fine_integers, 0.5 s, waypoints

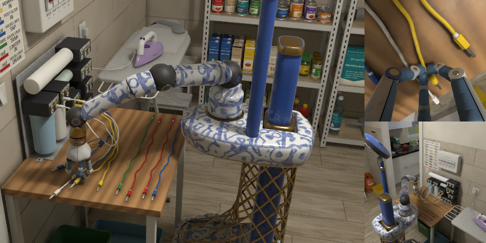R 550 368 25, 1 -1 -100, -26 97 -1, 3, tips 0 -9 144, 9 6 144, -9 1 143. Base. Camera -39 1747 1075, 14 -87 -48, -98 -18 4
55041,36757,2481,-4045,31081,-165,308,0,-906,14411,892,614,14438,-863,127,14283,0,0,0

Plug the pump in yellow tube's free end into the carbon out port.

55040,36730,6795,-4045,31091,-169,0,0,-211,14113,-303,-185,13842,139,-78,13883,-5,-1,1
